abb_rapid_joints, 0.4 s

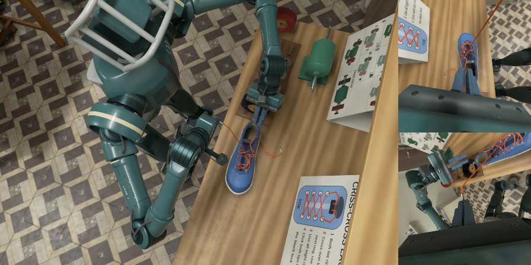R joints 64 52 -27 131 -70 85 91, 328 -107 367, 11 71 -69, -17 -67 -72, 2. L joints 92 33 -91 102 -75 57 -42, 447 -12 218, 0 -57 -82, -96 23 -17, 8. Torso joints 406. Base. Camera 471 -415 1252, -19 28 -94, 94 32 -10
T_ROB_R: MoveAbsJ [63.6,51.7,-27.1,131.4,-70.1,85.2,90.7], vmax, fine, tool0;
T_ROB_R: g_MoveTo 2.0;
T_ROB_L: MoveAbsJ [91.9,32.9,-91.0,102.1,-74.6,57.2,-41.6], vmax, fine, tool0;
T_ROB_L: g_MoveTo 8.0;
Set_torso [406.0];
Set_base [0.0,0.0,0.0];

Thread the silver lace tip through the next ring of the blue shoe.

T_ROB_R: MoveAbsJ [71.2,51.9,-23.0,137.9,-73.5,84.8,99.2], vmax, fine, tool0;
T_ROB_R: g_MoveTo 0.3;
T_ROB_L: MoveAbsJ [97.6,36.5,-94.2,108.7,-76.6,55.4,-19.3], vmax, fine, tool0;
T_ROB_L: g_MoveTo 9.0;
Set_torso [407.8];
Set_base [0.1,0.0,0.0];
